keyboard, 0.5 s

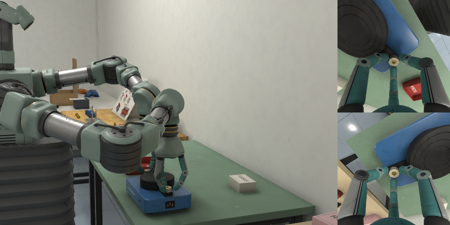R -2 409 1212, 0 100 0, 56 0 83, 29, tips 0 -22 146, 19 11 146, -20 11 147. L -67 410 1384, 0 100 0, -99 0 -12, 29, tips 0 22 146, 19 -11 146, -19 -12 146. Base. Camera 489, 0 16 99, 100 0 0

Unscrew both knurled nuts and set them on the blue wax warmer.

R> a1 f1 w1 q5 x10 thumb 0 3 0 index -5 -4 -1 middle 6 -3 -1 L> f1 q5 x9 thumb 0 -5 0 index -3 2 0 middle 3 3 0
